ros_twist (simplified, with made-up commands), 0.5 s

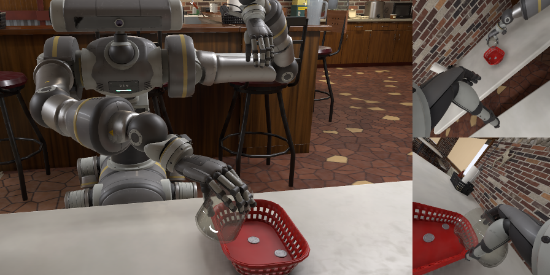R 927 189 849, 28 35 -89, 62 65 45, 72, tips 11 -4 105, 17 85 105, 3 76 106, -10 78 103, -24 75 92. L 480 356 1036, 0 0 -100, -100 0 0, 81, tips 13 10 103, 18 -89 104, 3 -89 105, -11 -90 102, -24 -88 86. Camera 1521 44 1191, -93 16 -33, 17 99 0

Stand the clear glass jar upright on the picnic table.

right_twist: {linear: {x: -0.023, y: -0.129, z: 0.016}, angular: {x: 0.43, y: 0.52, z: -0.15}}
right_gripper: {position: 0.057}
right_thumb: {thumb_x: 0.003, thumb_y: -0.003, thumb_z: 0.002}
right_index: {index_x: 0.000, index_y: 0.000, index_z: 0.000}
right_middle: {middle_x: 0.000, middle_y: 0.000, middle_z: 0.000}
right_ring: {ring_x: -0.001, ring_y: 0.004, ring_z: 0.001}
right_little: {little_x: 0.000, little_y: 0.000, little_z: 0.000}
left_twist: {linear: {x: 0.000, y: 0.000, z: 0.000}, angular: {x: 0.00, y: 0.00, z: 0.00}}
left_gripper: {position: 0.081}
left_thumb: {thumb_x: 0.000, thumb_y: 0.000, thumb_z: 0.000}
left_index: {index_x: 0.000, index_y: 0.000, index_z: 0.000}
left_middle: {middle_x: 0.000, middle_y: 0.000, middle_z: 0.000}
left_ring: {ring_x: 0.000, ring_y: 0.000, ring_z: 0.000}
left_little: {little_x: 0.000, little_y: 0.000, little_z: 0.000}
